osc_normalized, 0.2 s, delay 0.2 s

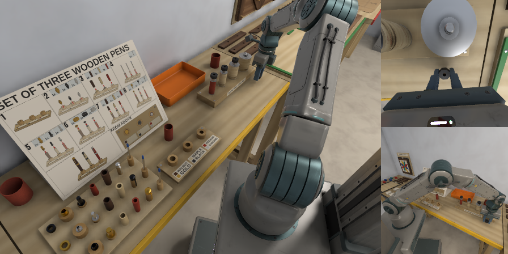R 101 -621 895, 0 -1 -100, -40 -92 1, 25. Base. Camera 217 312 1495, 12 -67 -73, -97 -23 5

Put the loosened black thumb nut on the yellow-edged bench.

[-0.003, -0.002, -0.037, 0.000, 0.000, 0.000, 1.00, 0.000, 0.000, 0.000]
